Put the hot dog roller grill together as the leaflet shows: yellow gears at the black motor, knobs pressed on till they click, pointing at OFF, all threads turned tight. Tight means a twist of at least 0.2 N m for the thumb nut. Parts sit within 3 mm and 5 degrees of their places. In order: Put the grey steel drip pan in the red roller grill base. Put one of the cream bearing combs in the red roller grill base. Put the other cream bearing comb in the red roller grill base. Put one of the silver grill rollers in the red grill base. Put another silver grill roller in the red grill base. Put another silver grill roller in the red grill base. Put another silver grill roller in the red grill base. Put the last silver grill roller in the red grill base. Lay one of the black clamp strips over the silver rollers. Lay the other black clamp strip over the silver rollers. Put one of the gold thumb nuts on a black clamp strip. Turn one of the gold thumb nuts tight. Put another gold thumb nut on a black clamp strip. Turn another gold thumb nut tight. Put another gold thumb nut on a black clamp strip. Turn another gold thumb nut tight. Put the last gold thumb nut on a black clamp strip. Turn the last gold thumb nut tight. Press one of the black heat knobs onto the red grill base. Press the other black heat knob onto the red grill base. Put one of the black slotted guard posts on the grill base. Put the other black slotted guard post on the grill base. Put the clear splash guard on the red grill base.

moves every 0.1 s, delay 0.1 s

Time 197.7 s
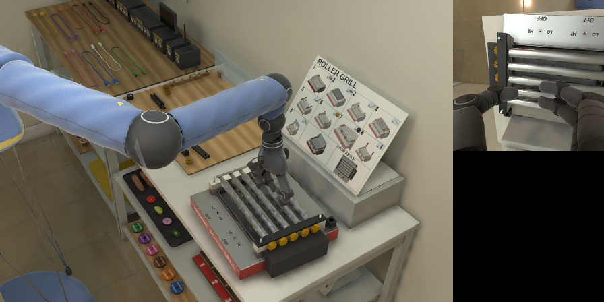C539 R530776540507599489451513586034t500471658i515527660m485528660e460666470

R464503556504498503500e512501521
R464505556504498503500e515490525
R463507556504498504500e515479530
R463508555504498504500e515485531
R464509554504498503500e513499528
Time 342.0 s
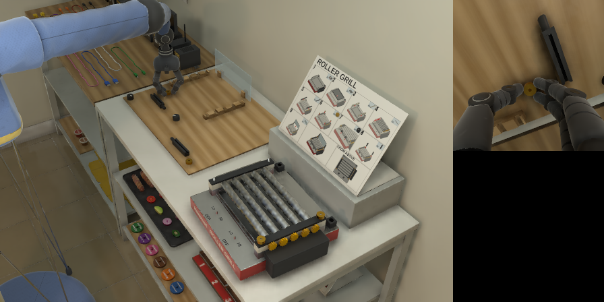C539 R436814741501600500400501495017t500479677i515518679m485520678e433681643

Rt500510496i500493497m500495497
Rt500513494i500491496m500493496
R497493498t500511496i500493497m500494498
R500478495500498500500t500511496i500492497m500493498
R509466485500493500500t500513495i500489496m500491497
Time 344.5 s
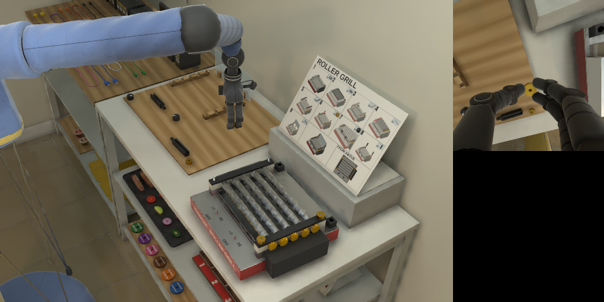C539 R508780630500600501527501404013t500482676i515516678m485518677e478643536

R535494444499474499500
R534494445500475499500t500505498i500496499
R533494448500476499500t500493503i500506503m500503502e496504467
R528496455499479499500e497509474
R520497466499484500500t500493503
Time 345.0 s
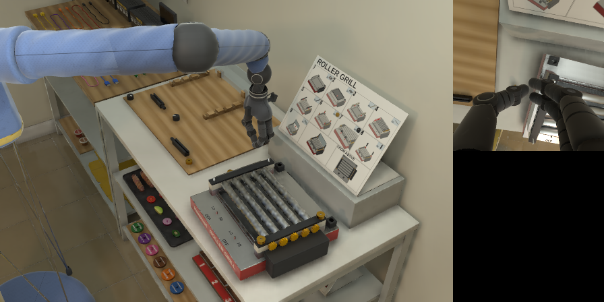C539 R527778601500600501568500426004t500487675i515512677m485514677e476644515

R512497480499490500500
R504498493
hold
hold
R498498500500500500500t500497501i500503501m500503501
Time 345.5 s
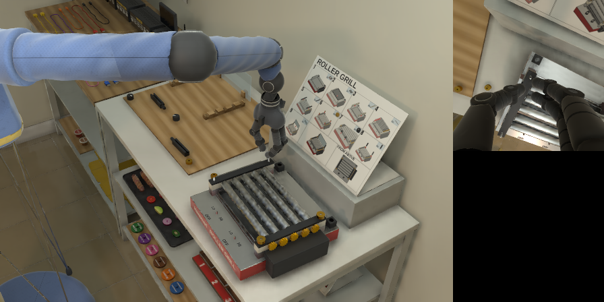C539 R532778594500600500576500435011t500483677i515516678m485516678e475644513

Rt500481506i500519505m500519506
Rt500459507i500540506m500542507
Rt500439501i500560501m500556503
Rt500444495i500554497m500549497
Rt500467494i500538494m500537493
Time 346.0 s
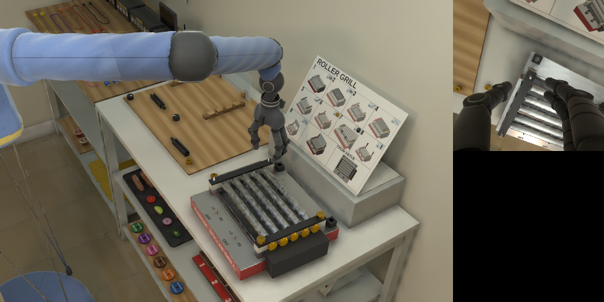C539 R532778593500600500576500435107t500433683i515563684m485563685e475644513

Rt500483495i500518495
Rt500493497
hold
R492499501500505500500t500507499i500494499m500494499
R477501505500516500500t500513500i500489500m500489500
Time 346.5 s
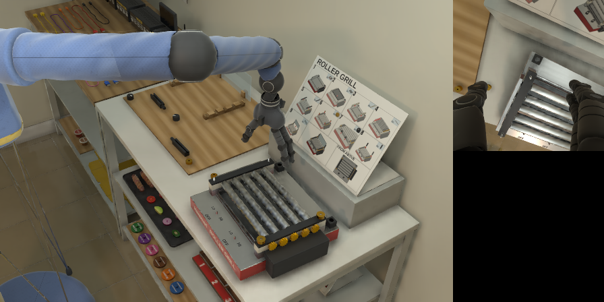C539 R532778594500600500576500435152t500407677i515590678m485589679e475644513

R463503508500527500500i500489500
R454505510500533500500t500510499i500489499m500490499
R450508511500536500500t500507499i500489499m500490499
R449512512500537500500t500507500i500489500m500490500e500513495
R450516512500537500500t500506500i500488500m500489500
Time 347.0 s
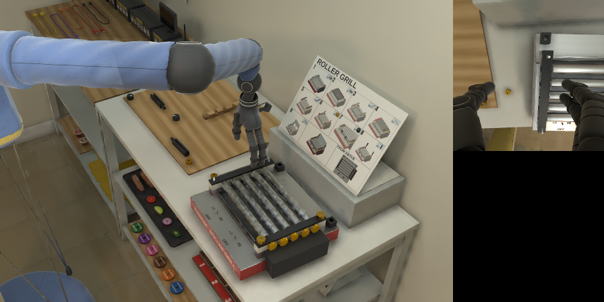C539 R511781598501600500530500405124t500425676i515571678m485572678e475650507

R452521512500535501500t500507500i500487500m500488500
R457525510500531501500t500507500i500488500m500489500
R471526507501521501500t500508500i500488500m500489500
R484522503501511500500t500508500i500488499m500488500
R494511500t500509500i500488494m500488498
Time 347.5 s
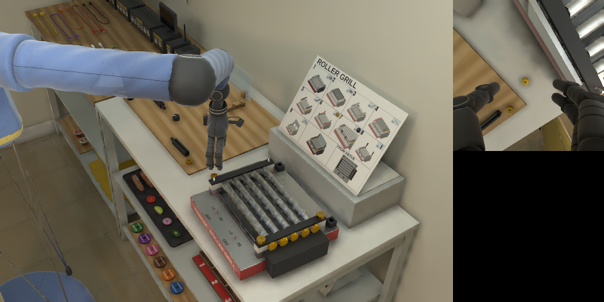C539 R490795603500600500477500403096t500435677i515553678m485555678e475659509

Rt500509500i500488489m500488493
R499498500t500510500i500487484m500488487
R498498501500500500500t500509500i500489488m500488484
Rt500512493i500491493m500489489
Rt500512488i500497498m500496494
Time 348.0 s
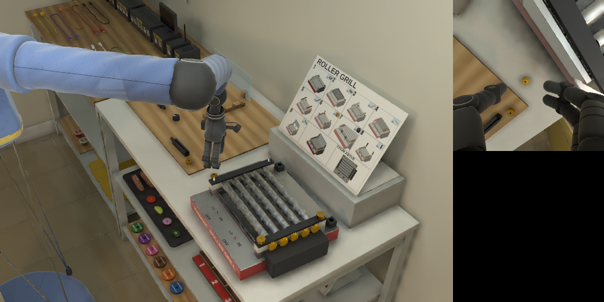C539 R489796603501600500475500403062t500449676i515533661m485535663e475660509

Rt500512484i500497499m500498498
Rt500512488m500497500
Rt500509493m500497500
Rt500502503i500497499m500497499
Rt500493505i500499500m500499500
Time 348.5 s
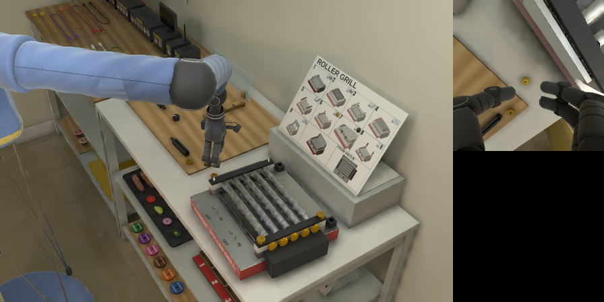C539 R490796603501600500475500403038t500468659i515529660m485529660e475660509

Rt500499499
Rt500502496
hold
Rt500503499
Rt500503500
hold
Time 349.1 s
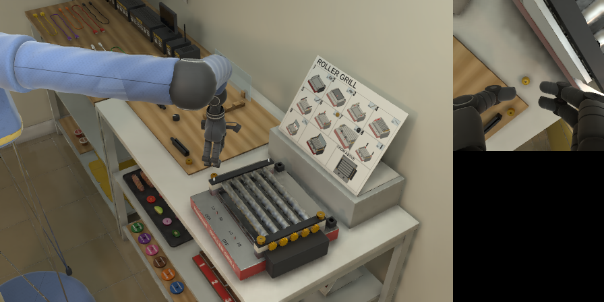C539 R490796603501600500475500403037t500469659i515528660m485529660e476660509

hold
hold
R497511503
R495526505
R493536506
R493539507500501500500
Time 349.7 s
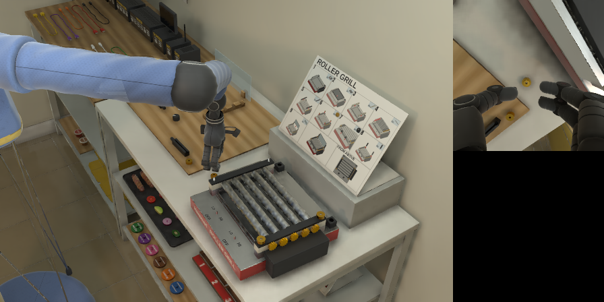C539 R488806605500600500475500403036t500470659i515528660m485529660e476665513

R494534505
R496526503500500500500
R498518501
R498513500
R498506500
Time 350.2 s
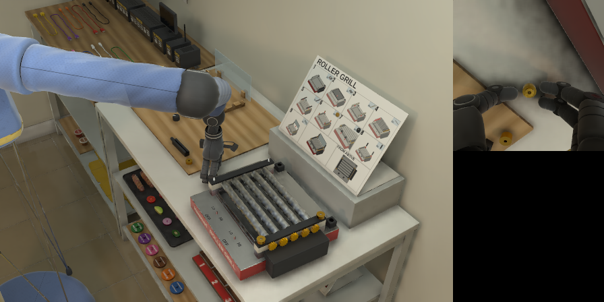C539 R487821606500600499475499403036t500470659i515528660m485529660e477674518

hold
hold
R499500500
hold
hold
Rt500504500i500495500m500495500
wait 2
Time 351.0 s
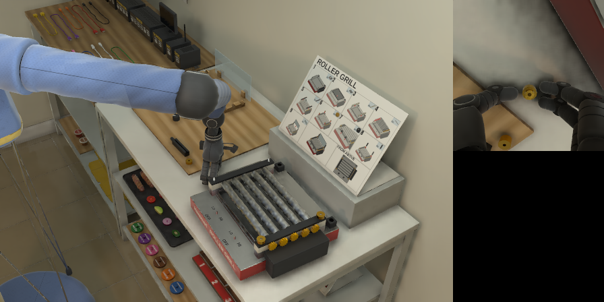C539 R487821606500600499475499403032t500472659i515526660m485527660e477674519

Rt500503500i500496500m500495500
Ri500496500
Rt500503500i500496500m500496500
Rt500503500i500496500m500496500
Rt500504500i500496500m500496500
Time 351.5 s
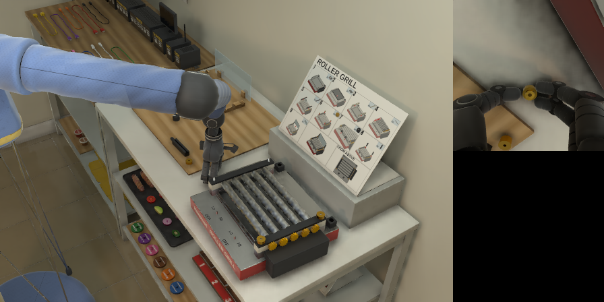C539 R487821607500600500475500403022t500476658i515520659m485520660e477674518

Ri500496501m500496501
Rt500499501i500501501m500496501
Rt500500499i500499500m500499500
Rt500503499i500498499m500499499
Rt500506497i500496498m500498498
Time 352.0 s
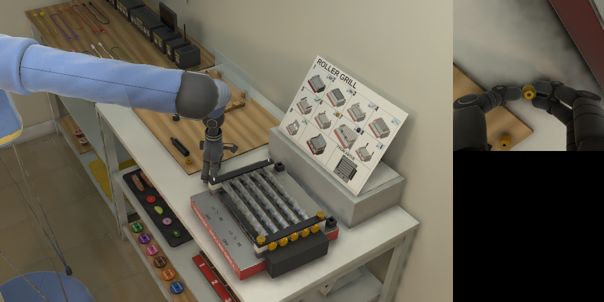C539 R487821606500600499475499403018t500477658i515518660m485517660e477674518

Rm500497498
R498497500t500506498i500495498m500495498
R498493500
R498489500
R498486500i500495498
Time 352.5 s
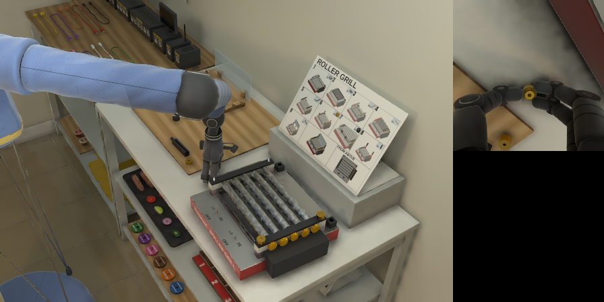C539 R487820606500600499475499403015t500480658i515517660m485517660e477673518

R499482500
R499478501
R499481500
R498490500
hold
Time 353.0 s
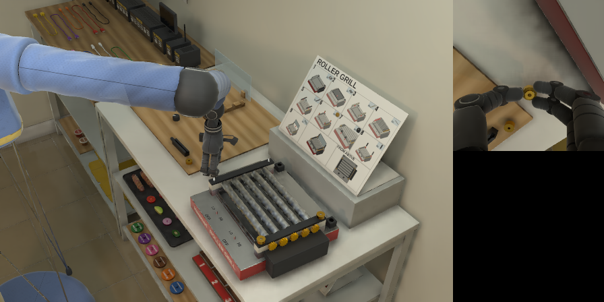C539 R487811606500600500475500403015t500480658i515517660m485517660e476669515

hold
hold
hold
R508496516500498490500
R518495533500496480500e505499533
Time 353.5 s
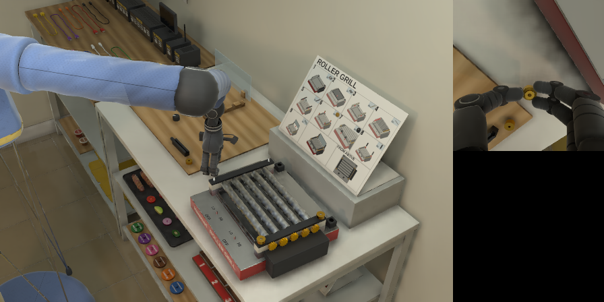C539 R488811607501600499475500403015t500480658i515517660m485517660e477669517

R524494546499495473500e506500550
R527494552498495469500e506502560
R528493554498495468500e502506569
R529494553498495467500e497515572
R529495553497495466500e492538565
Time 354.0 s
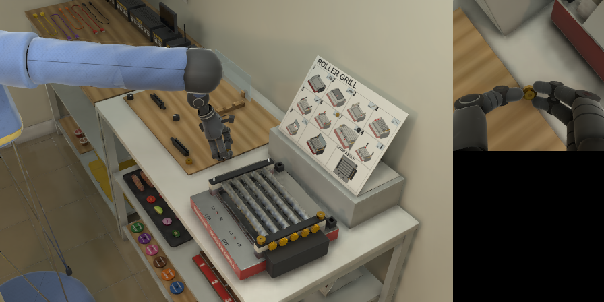C539 R504808633550587500486508401015t500480658i515517660m485517660e478671550

R529495552496496466500e487555558
R529496551496496467500e481563551
R528496551496496467500e477560549
R527497548495497467500
R525497546496498469500e472532564
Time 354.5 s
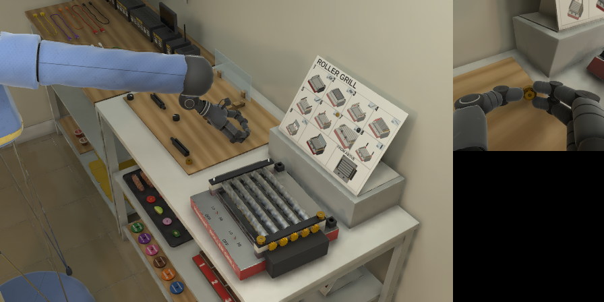C539 R522806661589546500498504400014t500480658i515516660m485517660e468698579

R519496538497498475500e476522551
R512497525498498482500e480513538
R506496512499499489500m500494497
R501496504
R498498500500499499500
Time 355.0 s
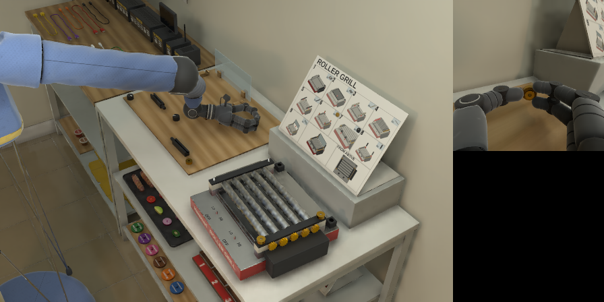C539 R531804676599514500500500400014t500480658i515516660m485517660e460706594

hold
R498499500e501503502
R498506500
R498514500
R498513501
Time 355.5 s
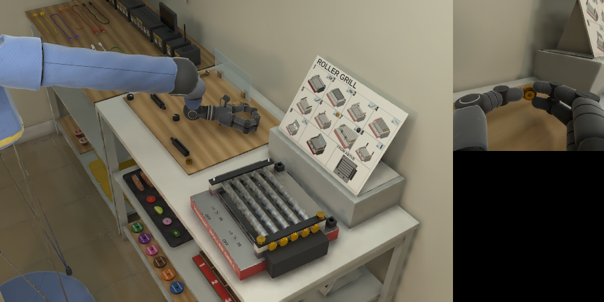C539 R531806676599514501501500400014t500480658i515516660m485517660e460708595

R497512500
R497508500
R497505500
R498504499
R498503499
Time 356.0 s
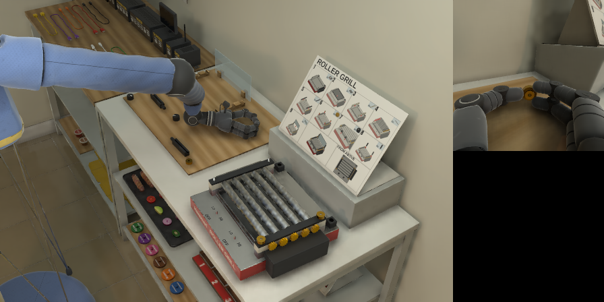C539 R531812676599514501501500400014t500480658i515516660m485517660e457710598

R498501500
hold
hold
R498500500
R498501500
hold
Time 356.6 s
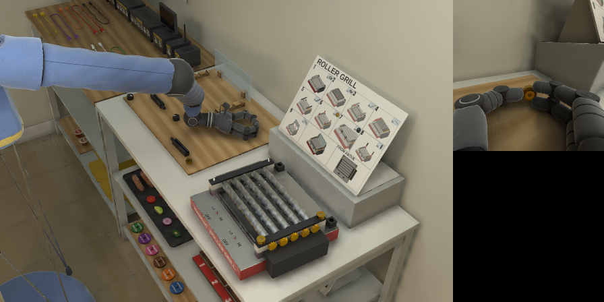C539 R531813676599514501501500400014t500480658i515516660m485517660e457711599

hold
hold
Rt500502499i500498499m500497498
Rt500499500i500499500m500499500
Rt500498500i500502500m500501500
Rt500497500i500503500m500503500
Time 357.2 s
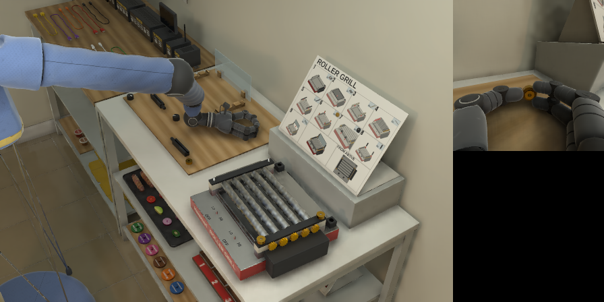C539 R531813676599514501501499400016t500479658i515517660m485517660e457711599

Rt500497500i500505500m500505500
Rt500492501i500509500m500510500
Rt500491500i500512500m500516500
Rm500517500
Rt500496500m500515500
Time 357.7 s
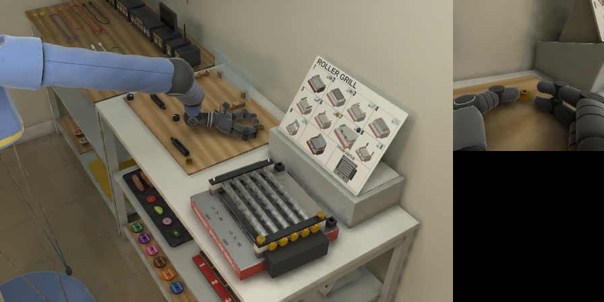C539 R531813676599514501501499400035t500470658i515527660m485526659e457711599

Rt500499500m500511501
hold
Rm500504502
Rm500502502
Rm500501502
Rm500500502
Rm500499501
Rm500499501
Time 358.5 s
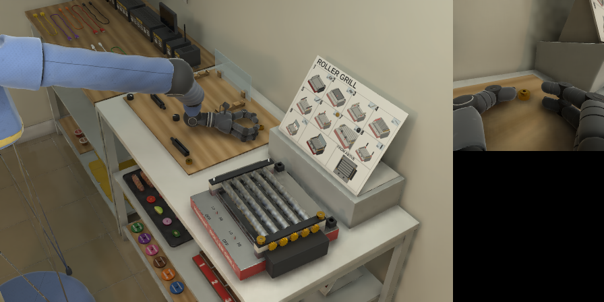C539 R531813676599514501501499400043t500468658i515531660m485534660e457711599

Rm500498501
hold
Rm500498501
Rm500497501
R500499499
R500497498m500496500
R499493498
R499487498
R498482499
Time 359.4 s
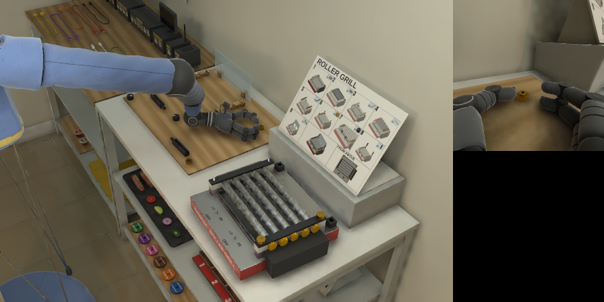C539 R531811675599514501501500400041t500468658i515531660m485530661e458709597

R498479499m500500499
R498479500m500501499
R499479500
R498485500
R499492500
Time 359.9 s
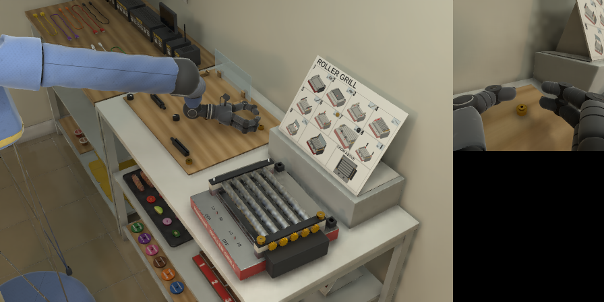C539 R531802675599515501501500400041t500468658i515531660m485531660e461706592

hold
hold
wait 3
R497498500
hold
hold
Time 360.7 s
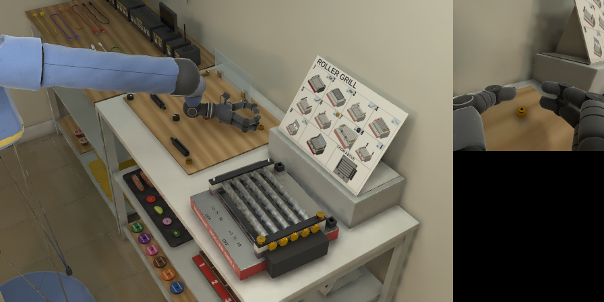C539 R531801675599514501501500400041t500468658i515531660m485531660e462706592

hold
R498497500500500509500
R498496500500500519500
R498493499500500527500
R497495500500500531500
R498494501500500533500
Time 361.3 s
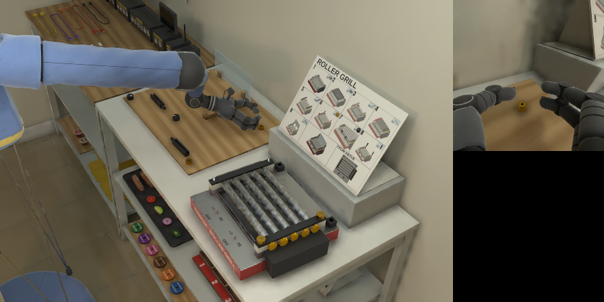C539 R531801674591542501501500400041t500468658i515531660m485531660e469692584

R499495501500500533500
R499495501500499533500
R499495501500499534500
R500495500500500534500
R500496501501500533500
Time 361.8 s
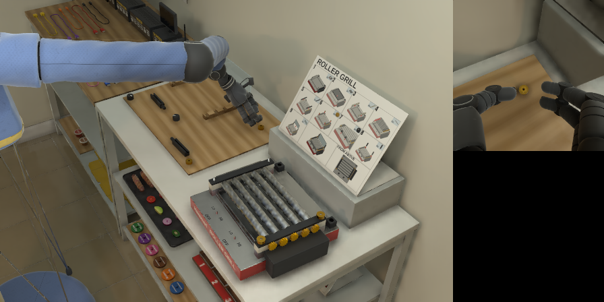C539 R529801675552586500501499400041t500468658i515531660m485531660e473683576

R500497501501500532500
R500498500500500529500
R499498500500500523500e486504538
R498498500500500516500e486500537
R498497500500500508500
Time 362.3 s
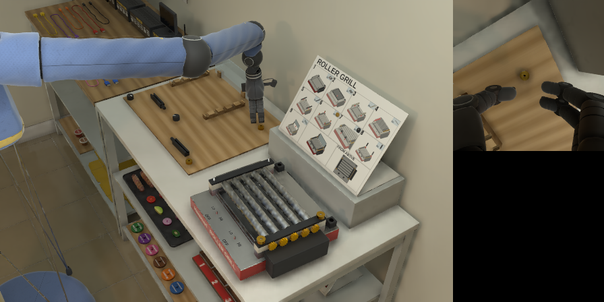C539 R529802675505600500501500400041t500468658i515531660m485531660e469683588

hold
R498498499
R498498499500500500500
hold
hold
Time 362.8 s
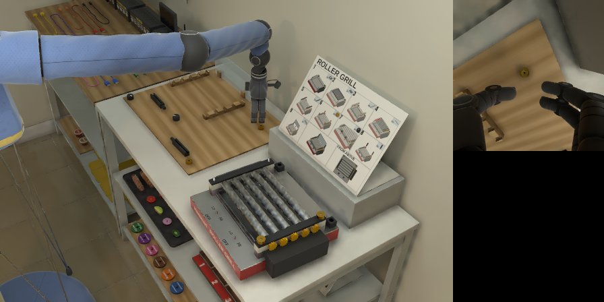C539 R529801675500600500501500400041t500468658i515531660m485531660e468683590

hold
hold
hold
R504513503t500501500m500499500
R509527507t500504499i500497499m500497499
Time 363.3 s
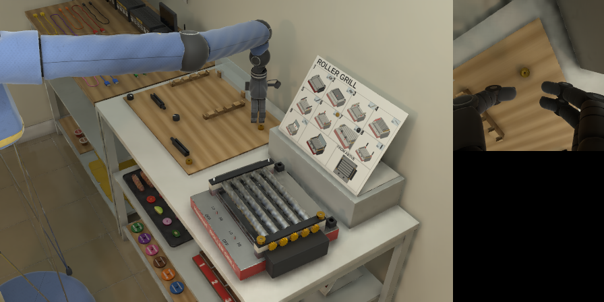C539 R530803675500600500501500400041t500468658i515531660m485531660e467684592

R508533508t500501500i500499500m500499500e475532547
R506530506t500504499i500497499m500497499e472533547
R503524502t500500501i500499501m500499501e474527539
R499515499t500501500i500499500m500498500e480519529
R497507497t500498501i500501501m500500501e486513519
